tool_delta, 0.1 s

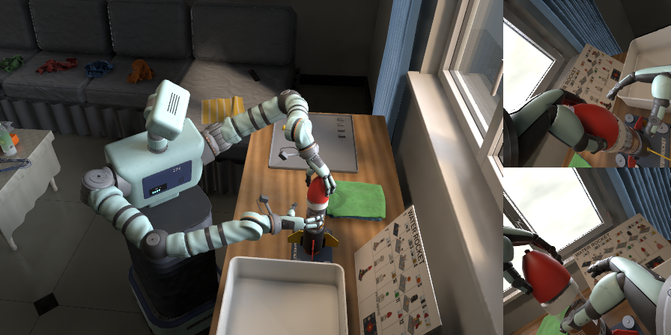R 159 984 974, 58 20 79, 81 0 -59, 81, tips 13 -9 103, 18 88 104, 3 89 105. L 191 929 1021, -2 100 0, -78 -1 63, 58, tips 13 -7 105, 18 -77 106, 4 -77 105. Base. Camera 1242, -1 63 77, 100 2 0

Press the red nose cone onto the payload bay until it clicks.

R501499500500500500500m500500500 L500500500500500500485t500477497i499512500m501511499
